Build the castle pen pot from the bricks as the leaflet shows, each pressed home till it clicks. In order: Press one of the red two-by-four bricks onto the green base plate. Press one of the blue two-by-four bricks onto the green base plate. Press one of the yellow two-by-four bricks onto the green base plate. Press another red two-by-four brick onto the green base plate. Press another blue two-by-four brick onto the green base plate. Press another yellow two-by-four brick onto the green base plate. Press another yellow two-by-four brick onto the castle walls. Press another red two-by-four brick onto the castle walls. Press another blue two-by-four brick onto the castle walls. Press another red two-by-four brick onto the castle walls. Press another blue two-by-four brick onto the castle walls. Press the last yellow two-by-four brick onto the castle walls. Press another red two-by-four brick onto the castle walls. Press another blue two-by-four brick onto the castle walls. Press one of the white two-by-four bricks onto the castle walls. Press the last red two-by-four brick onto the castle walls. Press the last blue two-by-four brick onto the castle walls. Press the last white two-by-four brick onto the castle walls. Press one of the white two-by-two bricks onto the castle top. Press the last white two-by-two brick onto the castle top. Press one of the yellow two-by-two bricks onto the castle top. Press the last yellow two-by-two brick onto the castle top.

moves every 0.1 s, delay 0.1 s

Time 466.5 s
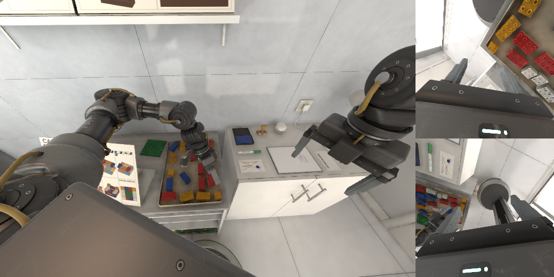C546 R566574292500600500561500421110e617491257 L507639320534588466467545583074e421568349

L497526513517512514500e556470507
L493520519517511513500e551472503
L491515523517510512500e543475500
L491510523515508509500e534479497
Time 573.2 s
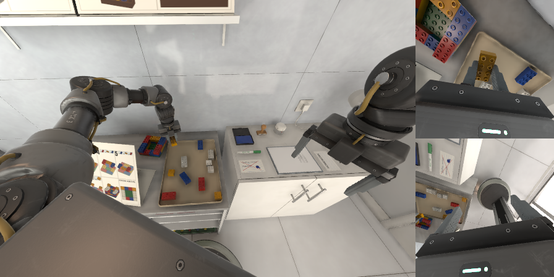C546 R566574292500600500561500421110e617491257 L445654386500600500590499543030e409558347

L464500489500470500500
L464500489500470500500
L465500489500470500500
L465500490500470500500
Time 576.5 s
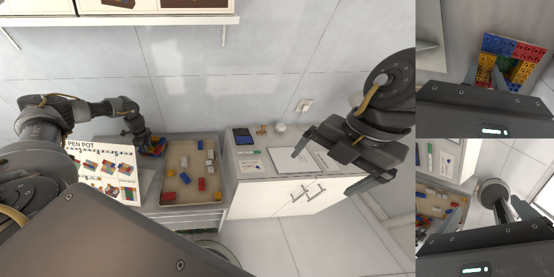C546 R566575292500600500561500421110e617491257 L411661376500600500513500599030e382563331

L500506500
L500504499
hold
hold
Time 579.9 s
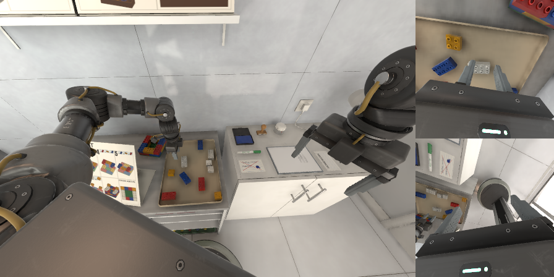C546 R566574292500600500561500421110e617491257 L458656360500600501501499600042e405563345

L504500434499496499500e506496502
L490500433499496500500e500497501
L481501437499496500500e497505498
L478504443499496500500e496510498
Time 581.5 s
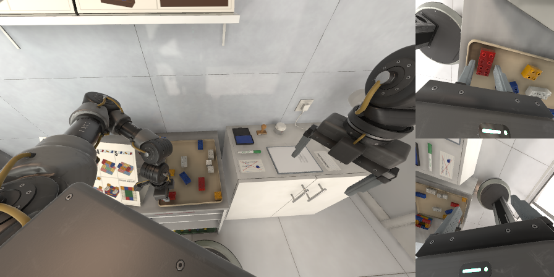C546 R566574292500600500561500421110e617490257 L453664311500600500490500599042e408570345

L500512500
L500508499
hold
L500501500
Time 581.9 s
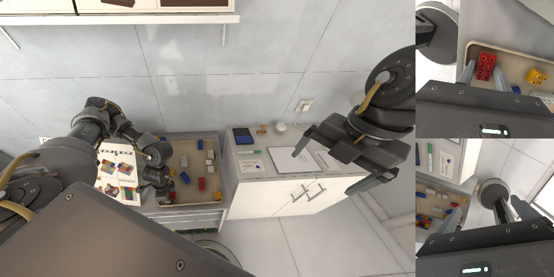C546 R566574292500600500561500421110e617490257 L453669311500600500490500599042e408574344

L500500500500500500477
hold
hold
hold
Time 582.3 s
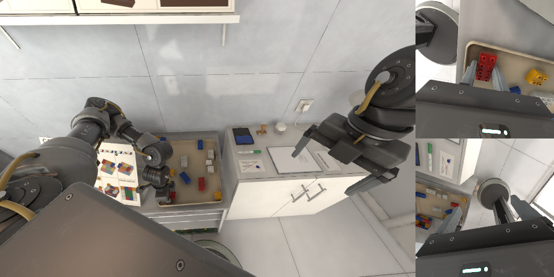C546 R566574292500600500561500421110e617490257 L453669311500600500490500599031e408574344

hold
hold
L500489500500500500490
L500477501
L503469507
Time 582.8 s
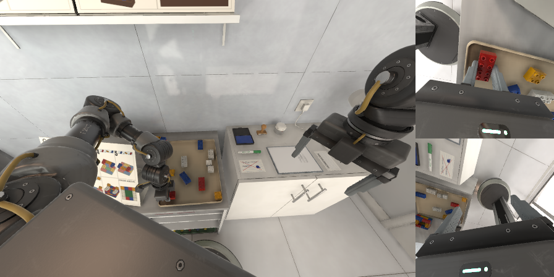C546 R566574292500600500561500421110e617490257 L453665311500600500490500599030e408573344

L506468516
L510475534500502501500
L514484551500504500500e493473500
L513492562500504500500
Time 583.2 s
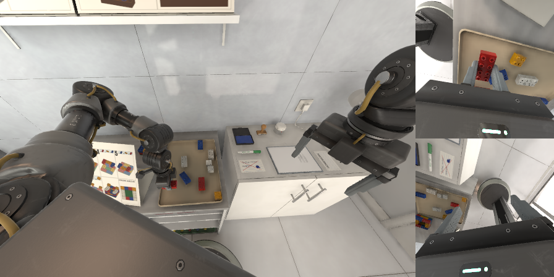C546 R566574292500600500561500421110e617490257 L456654322500600500492500600030e407561346

L508498565500504500500
L501500565500505500500
L495500565501505499500
L486500564501504499500e497494499
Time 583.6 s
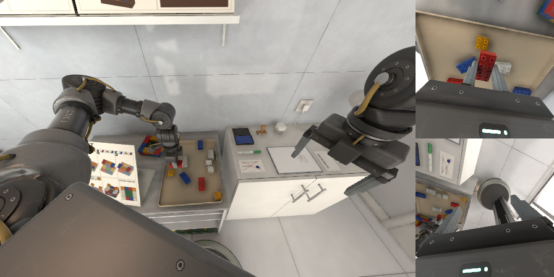C546 R566574292500600500561500421110e617491257 L458653350500600499499501600030e405556345

L478500562501504500500
L470500559501504500500
L463501554501504501500
L457501549501504501500
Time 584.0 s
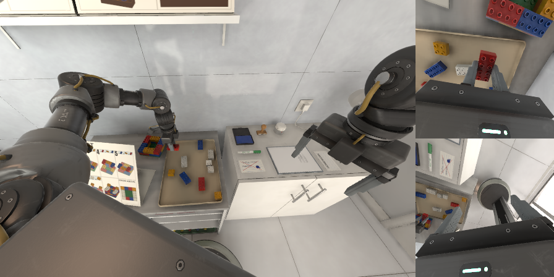C546 R566574292500600500561500421110e617490257 L448653376501600499505501600030e404554345

L454500545501504501500
L454501538501504501500e503499501
L460501530501504500500
L473502519
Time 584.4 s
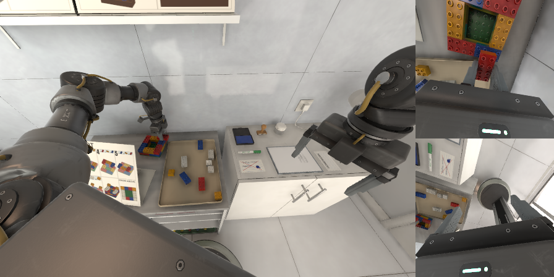C546 R566574292500600500561500421110e617490257 L429652394501600499511501599030e405554345

L485504510
L494506503
L499507500500500501500
L500506500
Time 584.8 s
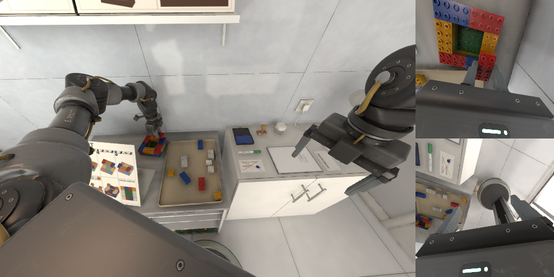C546 R566574292500600500561500421110e617490257 L423654398501600500512500599030e406555346

L500503500
hold
hold
L500503500
L500506500
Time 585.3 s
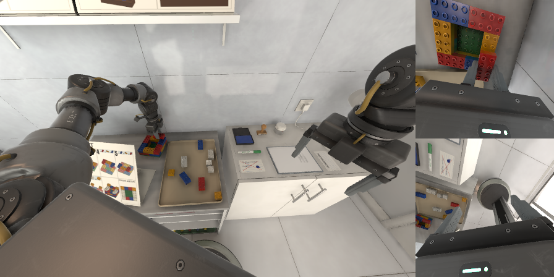C546 R566574292500600500561500421110e617490257 L423655398500600500513500599030e407556346

L501507500
L500506500
L500503500
L500502500
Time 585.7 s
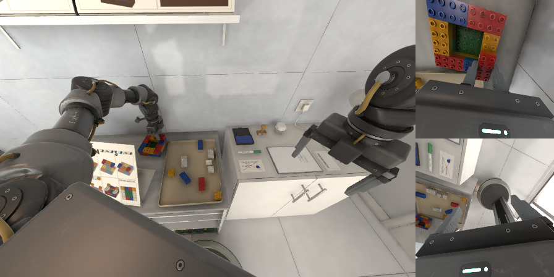C546 R566574292500600500561500421110e617490257 L423658398500600500512500599030e408558346

hold
hold
L500508500
L500514499
L500515499
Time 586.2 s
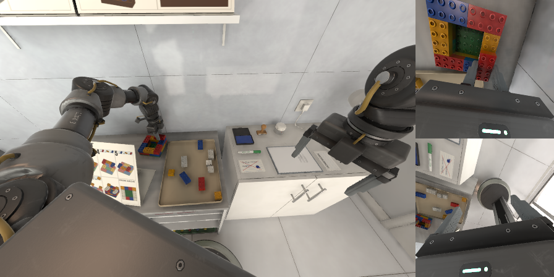C546 R566574292500600500561500421110e617491257 L423658399500600500512500599030e408559347

hold
L500508500
L500502499
L500501499
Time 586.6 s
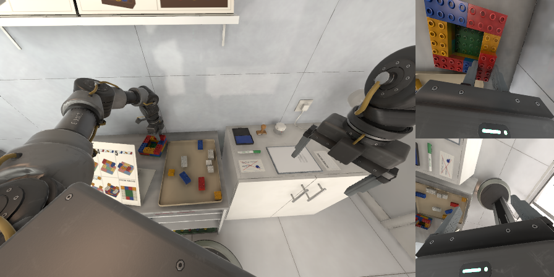C546 R566574292500600500561500421110e617491258 L423659399500600501512499599030e408559347

hold
hold
hold
L500501500499500500512
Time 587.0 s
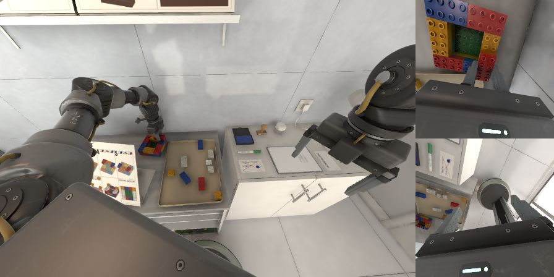C546 R566574292500600500561500421110e617490257 L423659399500600501512500599030e408559346

hold
hold
hold
L500497499
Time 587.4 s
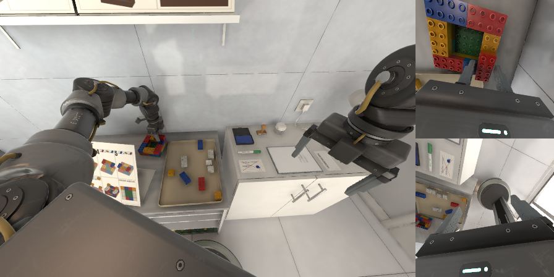C546 R566574292500600500561500421110e617490257 L423659398500600500512500599042e408559346

L500488499
L501480500500501499500
L506481499500504500500
L515486498500509500500
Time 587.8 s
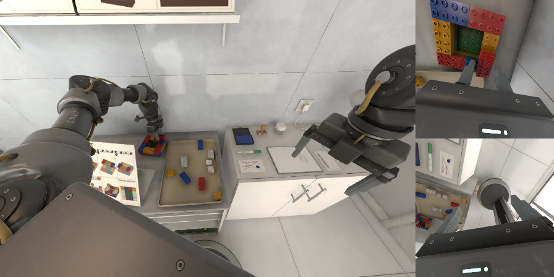C546 R566574292500600500561500421110e617490257 L423655398500600500513500599042e407556346

L532492497500520500500
L546497495500529500500
L555500494500534500500
L557500494500535500500
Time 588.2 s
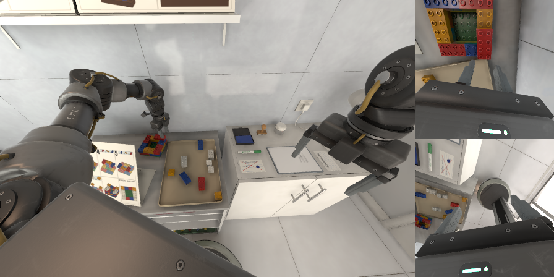C546 R566574292500600500561500421110e617490257 L436651397500600500540500592042e412553348

L557500494500535500500
L558500493500536500500
L558503493500536500500
L556507493500534500500
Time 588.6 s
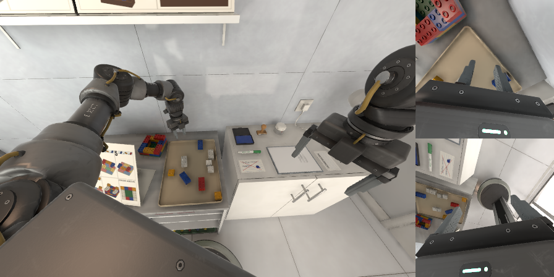C546 R566574292500600500561500421110e617490257 L460651395500600500581500559042e428551352

L550514494500531500500
L542520496500527499500e537518499
L529521497500518499500e526521498
L515518498501509500500
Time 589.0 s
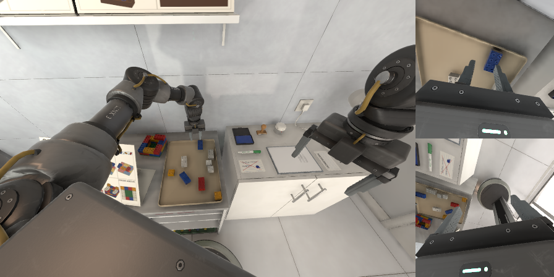C546 R566574292500600500561500421110e616490257 L482657393500600500599500515042e446556353

L505512499
L501505500500501499500
L500502500
hold
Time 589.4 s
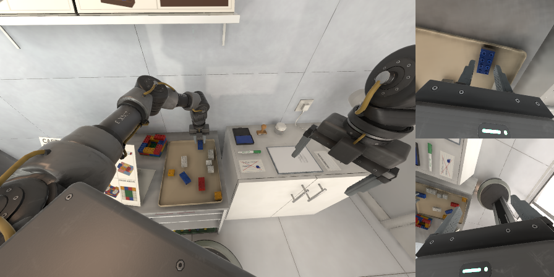C546 R566574292500600500561500421110e617490257 L486662392500600500600500506042e451560353

hold
hold
L500503500
L500507500
L500511500
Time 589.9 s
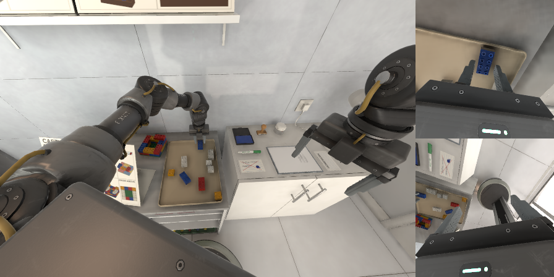C546 R566574292500600500561500421110e617490257 L486663393501600500600499507042e451561353

L500512500
L500511500
L500508500
hold
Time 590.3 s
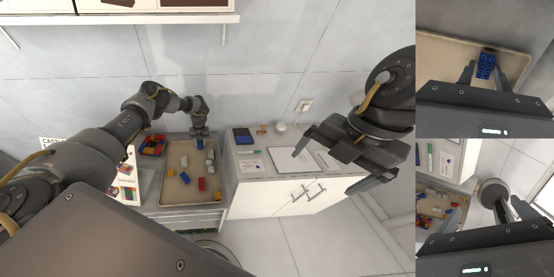C546 R566574292500600500561500421110e617490257 L486668393500600500600500507042e452565352

hold
L500500500500500500477
hold
hold
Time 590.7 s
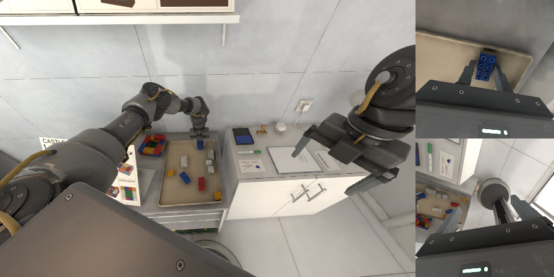C546 R566574292500600500561500421110e617490257 L486669393501600500600499507042e453565352

hold
hold
hold
L500491500
L500481500
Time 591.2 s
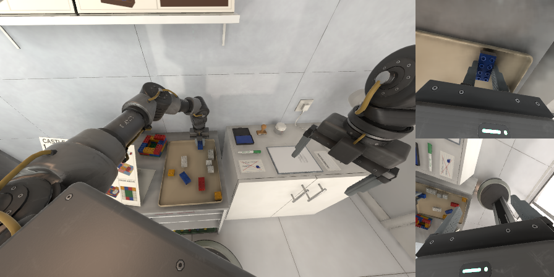C546 R566574292500600500561500421110e617490257 L486669393501600500600499506030e453565352

L500474500
L499470499
L493469500500497500500
L484471501500492501500
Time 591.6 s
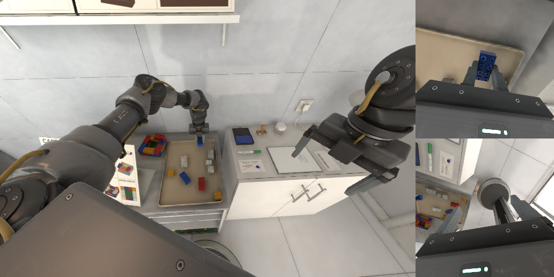C546 R566574292500600500561500421110e617490257 L486658393501600500600499507030e449558353

L467478504500483500500
L452487506500476500500
L442495507499472500500e456497497
L440498507499471500500e457499495
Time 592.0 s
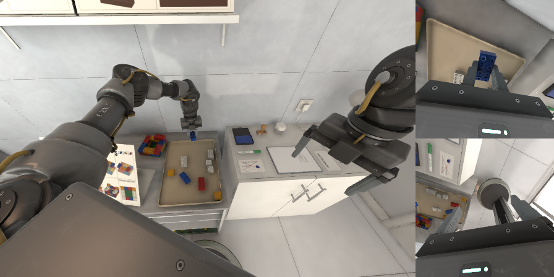C546 R566574292500600500561500421110e617490257 L473649394500600501596500529030e435552353

L440500507500470500500e457501494
L440500506500470500500
L440500506500470500500
L440500507500470500500
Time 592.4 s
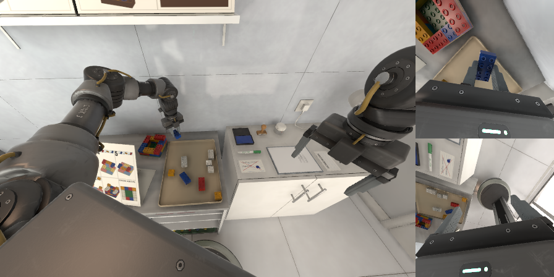C546 R566574292500600500561500421110e617491257 L447649396500600500573500568030e417552350

L441500507500471501500
L442500507500472501500
L447500506500474500500
L455500505500477500500
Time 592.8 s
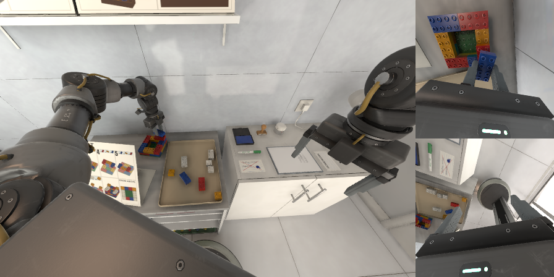C546 R566574292500600500561500421110e617491257 L421649399500600500537500593030e405555345

L471501503500485501500
L485503502500493501500
L495505501500497500500
L500507500
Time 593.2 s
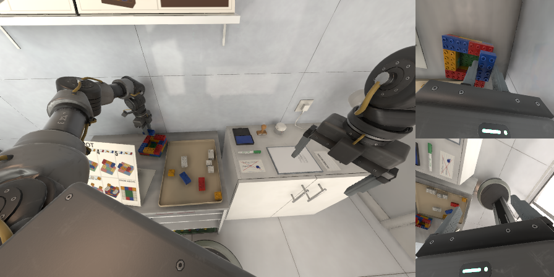C546 R566574292500600500561500421110e617491257 L407650400500600500514500599030e402557344

L500505500
L500503500
hold
hold
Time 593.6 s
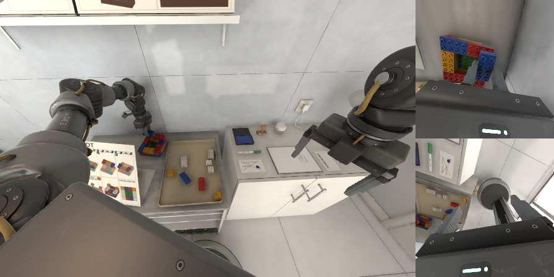C546 R566574292500600500561500421110e617491257 L407652400500600500513500599030e402558344

hold
L499503500
L498507500500501500500
L500510500
L501512500
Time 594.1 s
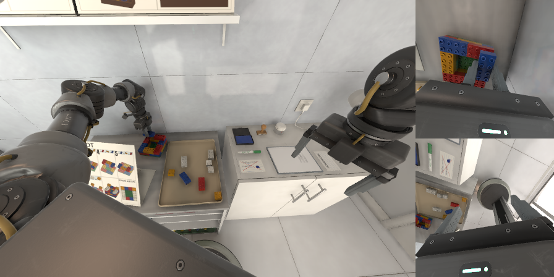C546 R566574292500600500561500421110e617491257 L406653400500600500513500599030e402560344

L501511500
L501509500
hold
L500502500
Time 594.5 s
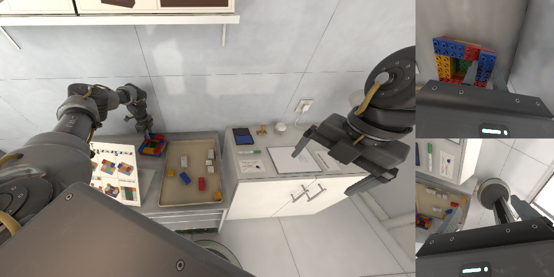C546 R566574292500600500561500421110e617491257 L407658400500600500513500599030e404563344

hold
hold
hold
L500508500
L500513500
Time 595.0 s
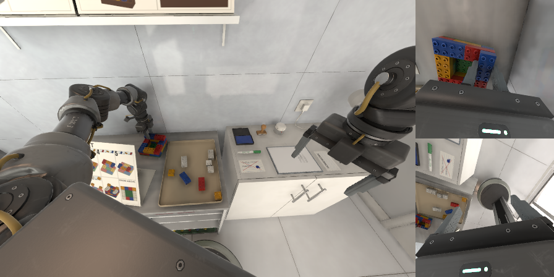C546 R566574292500600500561500421110e617491257 L407658401500600500513500599030e404563345

L500515500
hold
L500507500
L500502500
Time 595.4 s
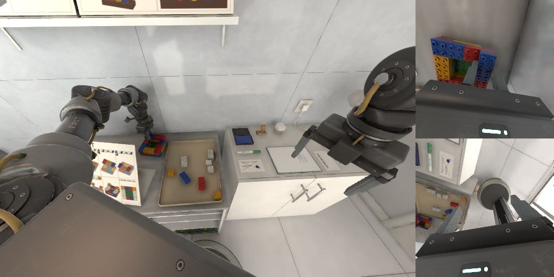C546 R566574292500600500561500421110e616491258 L406659402500600501513499599030e405564346

L500500500
hold
hold
L500500499500500500512
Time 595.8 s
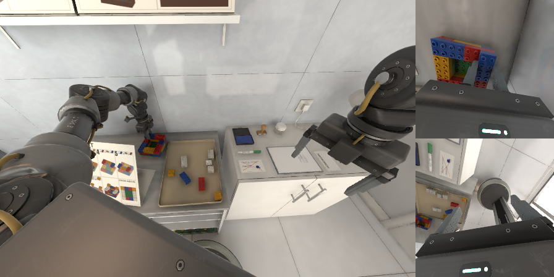C546 R566574292500600500561500421110e617491257 L407659400500600500513500599030e404563344

hold
hold
L500500500
L500498500
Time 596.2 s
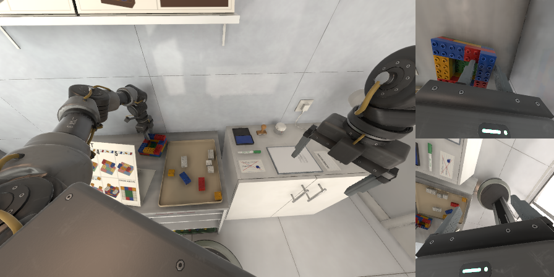C546 R566574292500600500561500421110e617491257 L407659400500600500513500599042e404563344

L500489500
L501481499e493485497
L506481496500504500500e491483497
L514486490500509500500e489486495
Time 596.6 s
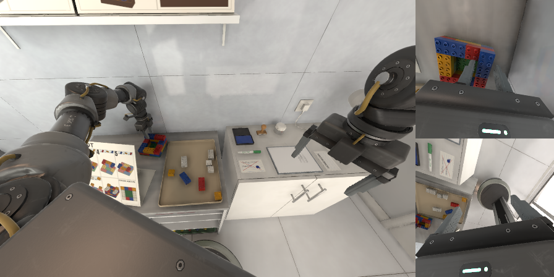C546 R566574292500600500561500421110e617491257 L407655400500600500513500599042e403560344

L528492479500518500500e485489493
L542497470500526500500e488488494
L549500465500531500500
L551500464500532500500
